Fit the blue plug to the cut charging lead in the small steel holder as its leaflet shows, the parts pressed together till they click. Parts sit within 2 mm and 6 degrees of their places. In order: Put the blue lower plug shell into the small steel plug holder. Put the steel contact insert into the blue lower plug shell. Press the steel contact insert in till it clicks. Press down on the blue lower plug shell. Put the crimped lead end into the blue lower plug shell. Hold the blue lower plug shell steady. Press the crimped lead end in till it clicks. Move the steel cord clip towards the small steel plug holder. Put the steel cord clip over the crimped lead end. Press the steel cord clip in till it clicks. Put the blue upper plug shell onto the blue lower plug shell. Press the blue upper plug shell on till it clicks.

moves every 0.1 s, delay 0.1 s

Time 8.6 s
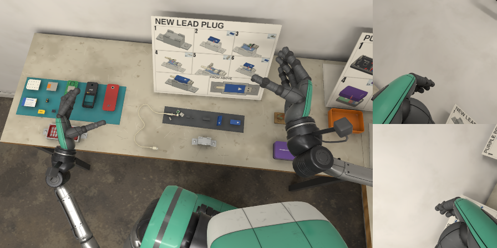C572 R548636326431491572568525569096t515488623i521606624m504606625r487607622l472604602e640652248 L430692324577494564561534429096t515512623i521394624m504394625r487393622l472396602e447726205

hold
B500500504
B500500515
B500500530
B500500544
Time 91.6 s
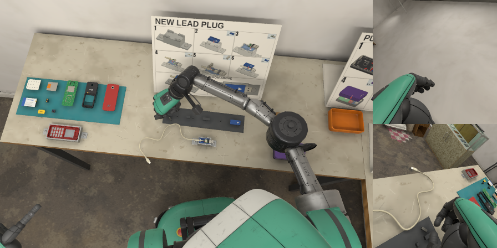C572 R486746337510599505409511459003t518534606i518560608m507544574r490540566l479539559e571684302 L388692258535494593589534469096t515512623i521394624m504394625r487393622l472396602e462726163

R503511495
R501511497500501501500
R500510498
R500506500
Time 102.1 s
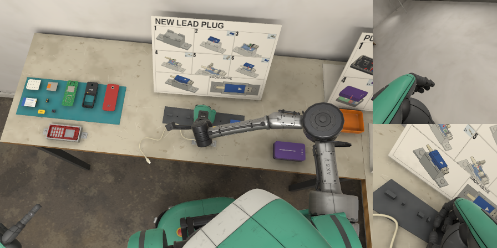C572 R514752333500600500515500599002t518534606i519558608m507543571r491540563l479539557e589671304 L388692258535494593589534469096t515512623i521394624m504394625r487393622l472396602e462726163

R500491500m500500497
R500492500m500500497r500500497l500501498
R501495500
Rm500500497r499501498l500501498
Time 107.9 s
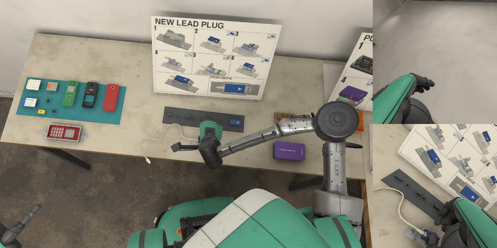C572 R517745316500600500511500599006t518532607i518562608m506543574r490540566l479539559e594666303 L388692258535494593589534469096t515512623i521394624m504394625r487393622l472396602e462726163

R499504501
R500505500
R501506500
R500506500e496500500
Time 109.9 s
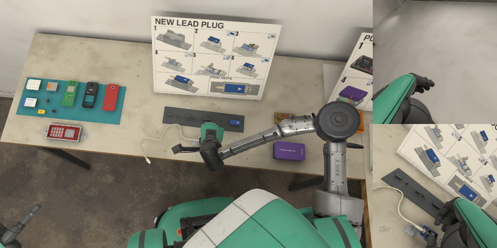C572 R519743313500600500512500599008t518529609i518562608m506543574r490540566l479539559e595665302 L388692258535494593589534469096t515512623i521394624m504394625r487393622l472396602e462726163

R500500500
Rt500501499
hold
hold
R502494501t500496500i500504500
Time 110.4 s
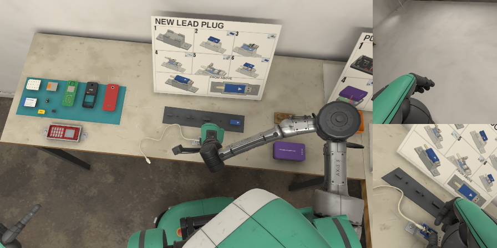C572 R519743312500600500512500599006t518532606i518562608m506543574r490540566l479539559e595665302 L388692258535494593589534469096t515512623i521394624m504394625r487393622l472396602e462726163

R507488504e510489497
R520489511500499501500
R532494519
R542498525500500500500
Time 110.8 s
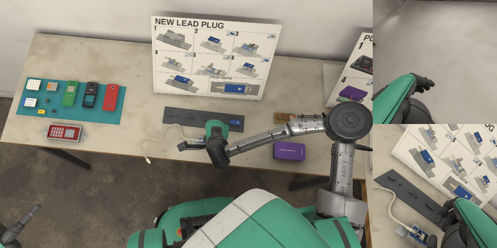C572 R526739317499600500511500599012t517528606i518566608m506543574r490540566l479539559e604662300 L388692258535494593589534469096t515512623i521394624m504394625r487393622l472396602e462726163

R546499527e547499484
R546500527e547498480
R543501525e543501479
R534502520
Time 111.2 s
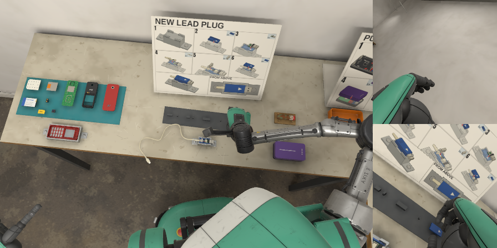C572 R545739328499600500511500599012t517528606i518566608m506543574r490540566l479539559e623661292 L388691258535494593589534469096t515512623i521394624m504394625r487393622l472396602e462726163

R524509512
R512511507
R505512504
hold
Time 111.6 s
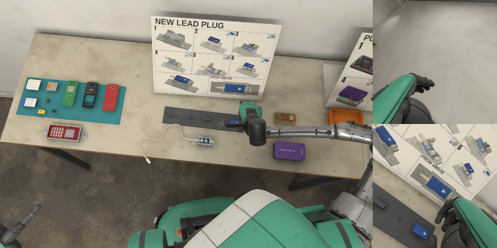C572 R552744331500600500511500599012t517528606i518566608m506543574r490540566l479539559e628664289 L388692258535494593589534469096t515512623i521394624m504394625r487393622l472396602e462726163

R500502500
hold
R500500500
R500501500
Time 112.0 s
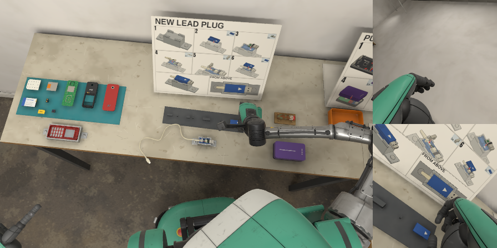C572 R552744331500600500511500599012t517528606i518566608m506543574r490540566l479539559e628665290 L388692258535494593589534469096t515512623i521394624m504394625r487393622l472396602e462726163

R496507500
R492512499
R492513499
R495512500e491503506
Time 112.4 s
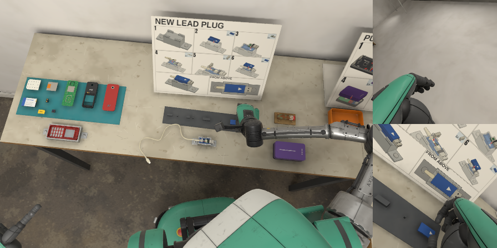C572 R550748331500600500511500599012t517528606i518566608m506543574r490540566l479539559e625667292 L388692258535494593589534469096t515512623i521394624m504394625r487393622l472396602e462726163

R498511500
R499509500
R500505500
hold
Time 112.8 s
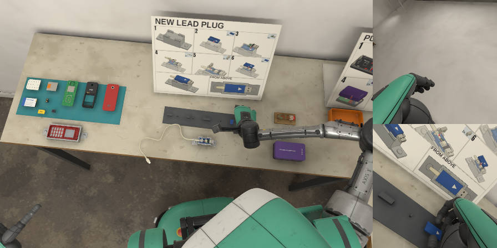C572 R549752331500600500511500599012t517528606i518566608m506543574r490540566l479539559e624668293 L388692258535494593589534469096t515512623i521394624m504394625r487393622l472396602e462726163

hold
hold
Rt500505500i500495500
hold
Ri500495500
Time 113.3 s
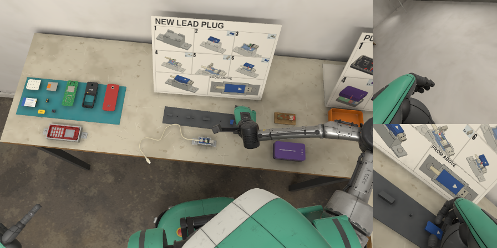C572 R549752331500600500511500599007t517531607i518563608m506543574r490540566l479539559e624668293 L388692258535494593589534469096t515512623i521394624m504394625r487393622l472396602e462726163

Rt500502500i501495500
Ri501495500
Rt500498499i500498499
Rt500501498i500497497m501500498r500500498l500500498
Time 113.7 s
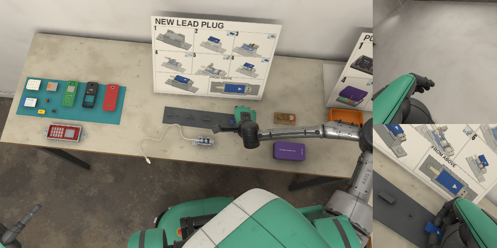C572 R549752331500600500511500599005t517531607i518560609m506543574r490540566l479539559e624668293 L388692258535494593589534469096t515512623i521394624m504394625r487393622l472396602e462726163

Rm501500497r500500497l501500497
R500498500t501505498i501496498
R500494500i501496499m500500497r500500497l501501497
R500491500m500500497r500500497
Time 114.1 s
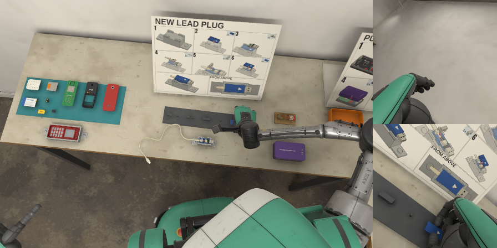C572 R549751331500600500511500599005t518532606i518561608m507543571r490540563l479539556e624667293 L388692258535494593589534469096t515512623i521394624m504394625r487393622l472396602e462726163

R500491500m500500497l500500498
R500494500i500495498m500500497r500500497l500500498
R500497500
Rt500503499m500500497r500501498l500501498
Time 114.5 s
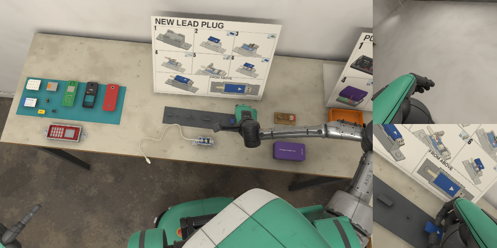C572 R549749331500600500511500599005t518532606i518561608m507543567r490540560l479540554e624666292 L388692258535494593589534469096t515512623i521394624m504394625r487393622l472396602e462726163

hold
hold
R500490500t500503498m500501499r499501499
R498481499
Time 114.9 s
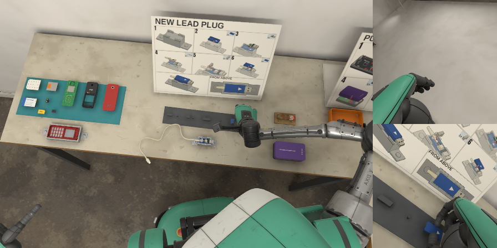C572 R549748331500600500511500599005t518532607i518560608m507543565r490541558l479541552e625666292 L388692258535494593589534469096t515512623i521394624m504394625r487393622l472396602e462726163

R490477493e496487500
R479481486e483488507
R466488478e470492514
R458498472e461497518
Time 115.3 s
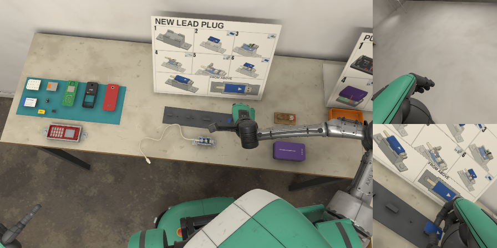C572 R541740326500600500511500599006t518532607i518560608m507544564r490542558l478541552e619662295 L388692258535494593589534469096t515512623i521394624m504394625r487393622l472396602e462727163

R454498471e454499518
R456500471e452500515
R465505476499500501500e462506511
R475504485e473504506
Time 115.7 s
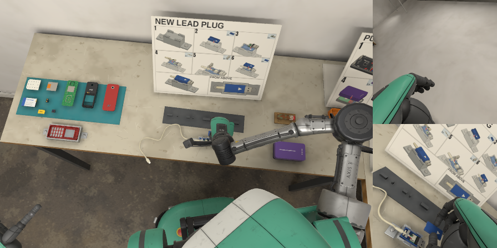C572 R525740316500600500511500599006t518532607i518560608m507544564r490542558l478541552e604662300 L388692258535494593589534469096t515512623i521394624m504394625r487393622l472396602e462727163

R487511491e483508504
R494511496e490505502
R499508498
R500503499
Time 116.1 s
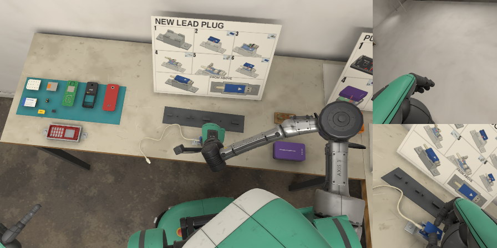C572 R519744312499600500512501599006t518532607i518560608m507544564r490542558l478541552e595664302 L388692258535494593589534469096t515512623i521394624m504394625r487393622l472396602e462726163

hold
hold
R500501501502500501500
R499503500504500502500
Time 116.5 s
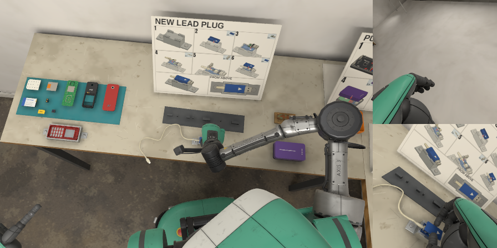C572 R519744313498600501511500599006t518532607i518560608m507544564r490542558l478541552e596664302 L388692258535494593589534469096t515512623i521394624m504394625r487393622l472396602e462726163

R499504499504500502500
R499503499504500501500
R500502500503500500500
R501502500
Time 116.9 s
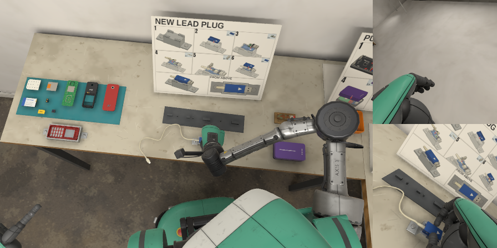C572 R519746313497600506511494599006t518532607i518560608m507544564r490542558l478541552e594665303 L388692258535494593589534469096t515512623i521394624m504394625r487393622l472396602e462726163

R501502501
R501502501
R501502501498500500500
R501501501495500501500
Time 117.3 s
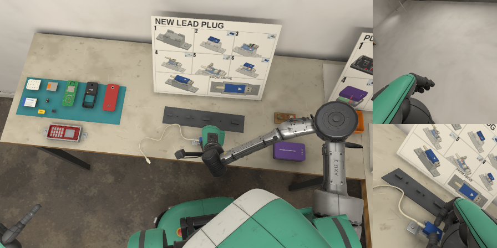C572 R519746313497600506511494599005t518532607i518560608m507544564r490542558l478541552e594666303 L388692258535494593589534469096t515512623i521394624m504394625r487393622l472396602e462726163

R500501501494500501500
R500501500494500501500
hold
hold
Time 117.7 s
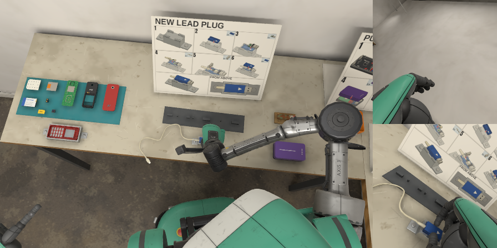C572 R519747313495600498511503599006t518532607i518560608m507544564r490542558l478541552e597666302 L388692258535494593589534469096t515512623i521394624m504394625r487393622l472396602e462726163

Ri501496498
Rt500501500i500499500
Rt500499500i500501500
Rt500498500
Rt500497500i500503500
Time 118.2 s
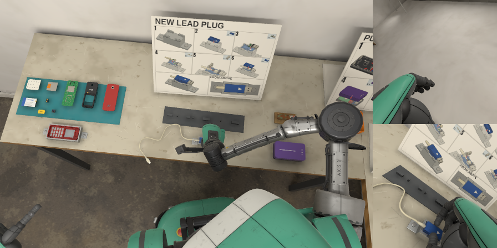C572 R519747313495600498511503599007t518531607i518561608m507544564r490542558l478541552e597666302 L388692258535494593589534469096t515512623i521394624m504394625r487393622l472396602e462726163

Rt500497500
Rt500499500i500503500m500499503r500500502l500500502
Rm500499506r500498503
R500499500m500500506r500499506l500498505
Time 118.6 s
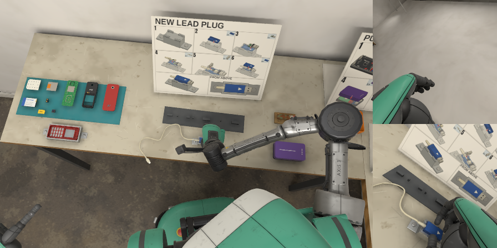C572 R519747313495600498511503599010t518529607i518564608m507543567r490541559l478541554e597666302 L388692258535494593589534469096t515512623i521394624m504394625r487393622l472396602e462726163

R501495500500500499500m500500506
R502491500m500500504r500500504l501499504
R505490500501499497500t499500500m500500503
R507492500501498496500r500500502l501500502
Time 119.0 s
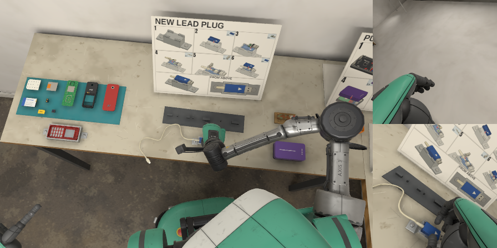C572 R520745313497600498511502599010t518529607i518564608m507543573r490540564l478539558e598666302 L388692258535494593589534469096t515512623i521394624m504394625r487393622l472396602e462726163

R505495500
hold
hold
hold
R497501505501501500500
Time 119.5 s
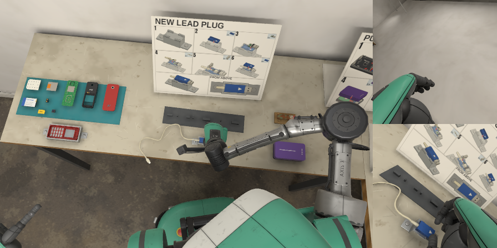C572 R522743313500600499510501600010t517529607i518565608m507544574r490540566l479539560e598664302 L388692258535494593589534469096t515512623i521394624m504394625r487393622l472396602e462726163

R494503510
R494504511e494500501
R496505508501500500500
R498504504
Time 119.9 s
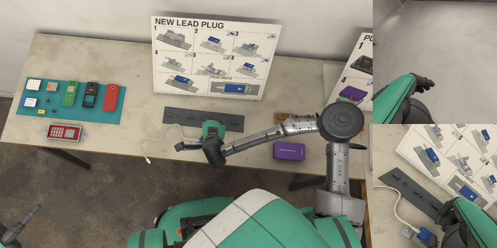C572 R520744316500600499510501599010t517529607i518565608m507544574r490540566l479539560e596664302 L388692258535494593589534469096t515512623i521394624m504394625r487393622l472396602e462726163

R500504501
R501505500
R500506500
R500506500
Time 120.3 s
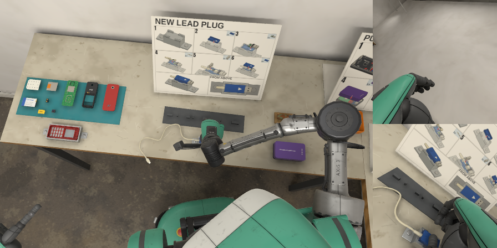C572 R520746317500600500510500599010t517529606i518565608m507544574r490540566l479539560e595665303 L388692258535494593589534469096t515512623i521394624m504394625r487393622l472396602e462726163

R500508500
R501510501
R501511501t501499502
R501510502t502498503
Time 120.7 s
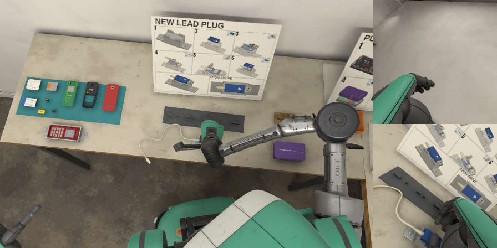C572 R519747316499600500510500599008t516531604i518565608m507544574r490540566l479539560e595666303 L388692257535494593589534469096t515512623i521394624m504394625r487393622l472396602e462726163

Rt502498504
Rt502497505
Rt503496506
R501509502
R501504502
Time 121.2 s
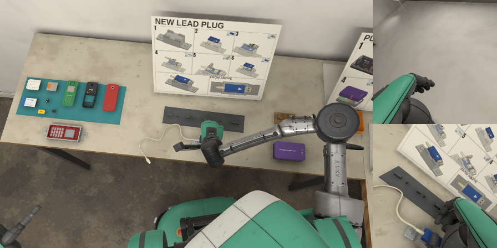C572 R519747316499600500510500599008t517531604i518565608m507544574r490540566l479539560e595666303 L388692257535494593589534469096t515512623i521394624m504394625r487393622l472396602e462726163

R501498502t503495506
R502493499500500500500t503495506
R503490494t502496504e502491498
R505491490500500500500
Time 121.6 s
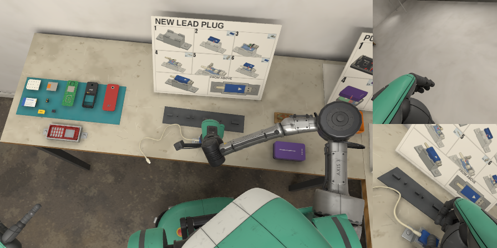C572 R520745316499600500510500599013t520526610i518565608m507544574r490540566l479539560e597665302 L388692258535494593589534469096t515512623i521394624m504394625r487393622l472396602e462726163

R506494488499499500500t498502497
R504497492t498503496
hold
Rt499502498
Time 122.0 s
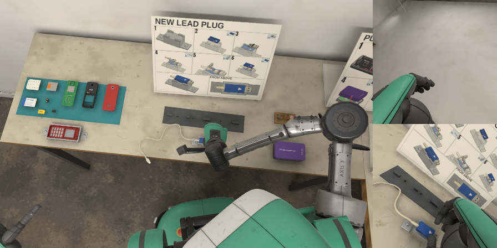C572 R522743313499600499510501600011t518528607i518565608m507544574r490540566l479539560e598663302 L388692258535494593589534469096t515512623i521394624m504394625r487393622l472396602e462726163

hold
R500498500t499498500i499503500
R501491500t499491500i499509499
R502483500t498487502i498514500
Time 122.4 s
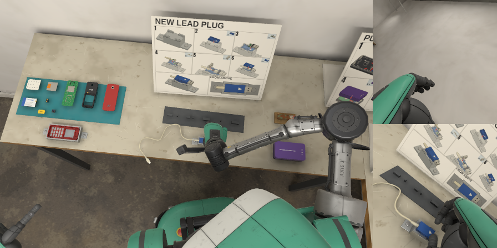C572 R522742313500600499510501600014t517527606i517568608m507544574r490540566l479539560e599663302 L388692258535494593589534469096t515512623i521394624m504394625r487393622l472396602e462726163

R507475501500497500500t497484508i498517508
R513469502500494499500
R524466503500490500500e539482483
R532467504501487500500t500496503
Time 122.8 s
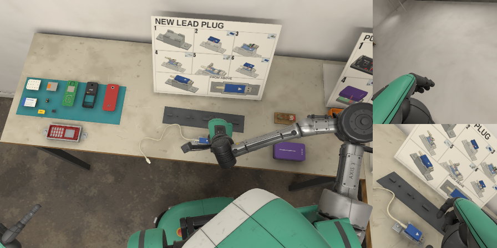C572 R527730313500600499501501600038t514511614i515585616m507544574r490540566l479539560e609657297 L388692258535494593589534469096t515512623i521394624m504394625r487393622l472396602e462726163

R535471504501486500500t500498501
R532476504500487500500t501499501
R524483504500490500500
R515489503500493500500
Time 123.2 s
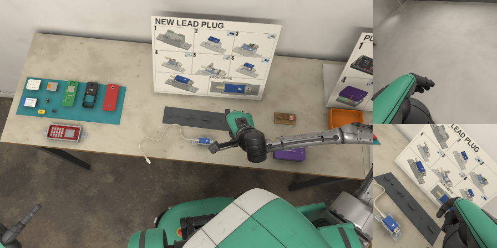C572 R540720315499600500483500599040t515509616i515585616m507544574r490540566l479539560e629656286 L388692258535494593589534469096t515512623i521394624m504394625r487393622l472396602e462726163

R507494501
hold
hold
hold
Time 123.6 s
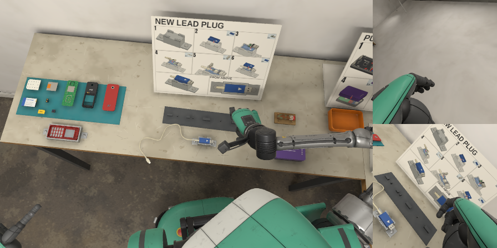C572 R542718315500600500480500598040t515509616i515585616m507544574r490540566l479539560e632656284 L388692258535494593589534469096t515512623i521394624m504394625r487393622l472396602e462726163

hold
hold
hold
hold
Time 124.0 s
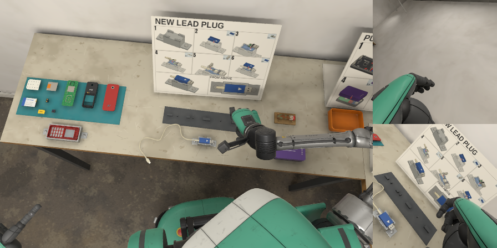C572 R542718315500600500481500598040t515509616i515585616m507544574r490540566l479539560e632656284 L388692258535494593589534469096t515512623i521394624m504394625r487393622l472396602e462726163

hold
hold
hold
hold
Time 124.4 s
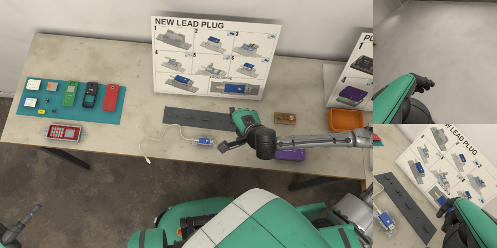C572 R542718315500600500481500598040t515509616i515585616m507544574r490540566l479539560e632656284 L388692258535494593589534469096t515512623i521394624m504394625r487393622l472396602e462726163

done
